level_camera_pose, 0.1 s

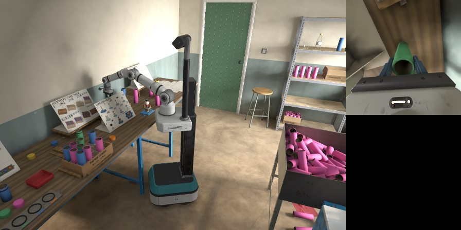R -682 895 2222, 0 100 0, -78 0 63, 53. Base. Camera 1057, 1 43 90, 100 -1 0
R330724806500600500422500563053 B500500500

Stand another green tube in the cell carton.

R330712806500600500422500563051
